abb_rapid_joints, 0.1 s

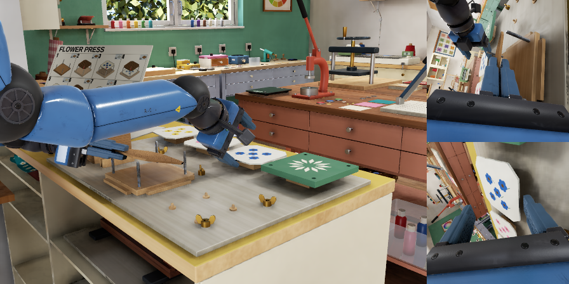R joints -9 14 77 13 -36 -97, 688 -84 920, 78 27 -57, -58 -4 -81, 80. L joints -11 -18 97 86 -35 9, 454 13 927, 67 -71 -20, -29 -1 -96, 7. Torso joints 762. Base. Camera 78 -758 1163, 60 76 -25, 78 -63 -2
T_ROB_R: MoveAbsJ [-9.4,13.7,76.6,13.2,-36.2,-97.4], vmax, fine, tool0;
T_ROB_R: g_MoveTo 80.0;
T_ROB_L: MoveAbsJ [-11.2,-18.0,96.7,86.2,-34.6,8.9], vmax, fine, tool0;
T_ROB_L: g_MoveTo 6.6;
Set_torso [762.3];
Set_base [0.0,0.0,0.0];

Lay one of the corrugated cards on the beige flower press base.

T_ROB_R: MoveAbsJ [-9.6,15.6,72.6,13.6,-34.0,-97.9], vmax, fine, tool0;
T_ROB_L: MoveAbsJ [-11.0,-17.1,93.1,89.9,-34.6,4.2], vmax, fine, tool0;
T_ROB_L: g_MoveTo 0.1;
Set_base [0.0,0.1,0.0];
